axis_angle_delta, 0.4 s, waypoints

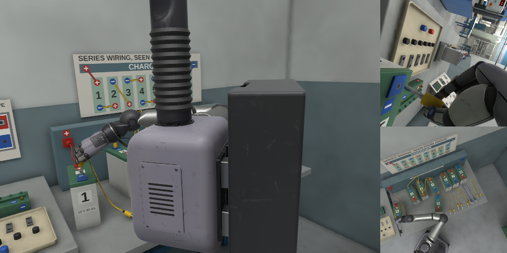R 456 -216 228, 79 -12 -61, 15 99 0, 5, tips 14 25 104, 13 49 105, 5 38 52, -8 37 46. Base. Camera -119 422 503, 31 -92 -22, -95 -31 -4

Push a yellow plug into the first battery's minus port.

position: -0.1 0.0 0.0; gripper: 0.0; thumb: 0.0 1.0 -0.3; index: 0.1 -1.0 -0.4; middle: 0.0 0.0 0.1; ring: 0.0 0.0 0.0
base: 0.0 0.0 0.0
